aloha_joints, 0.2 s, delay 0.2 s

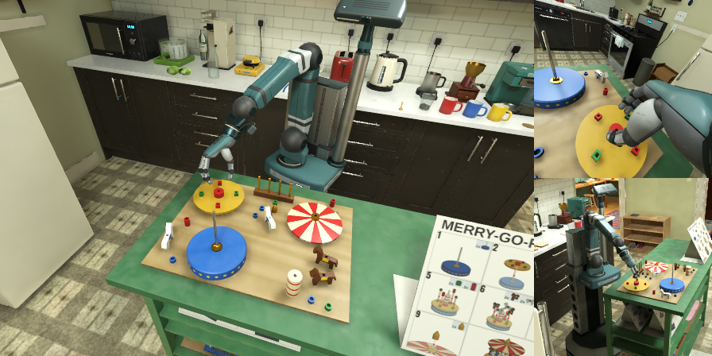R joints 5 -12 125 24 37, 514 -8 1000, 22 34 -91, 83 -55 0, 48, tips 15 16 124, 21 78 126, 4 79 125. Torso joints 468. Base. Camera 1016 508 1543, -67 -44 -60, -58 81 5
[0.089, -0.207, 2.186, 0.412, 0.642, 0.50, 0.015, 0.016, 0.124, 0.021, 0.078, 0.126, 0.004, 0.079, 0.125, 0.468, 0.000, 0.000, 0.000]

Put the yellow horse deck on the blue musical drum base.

[0.105, -0.184, 2.222, 0.353, 0.639, 0.50, 0.015, 0.015, 0.124, 0.021, 0.079, 0.126, 0.004, 0.079, 0.125, 0.468, 0.000, 0.000, 0.000]
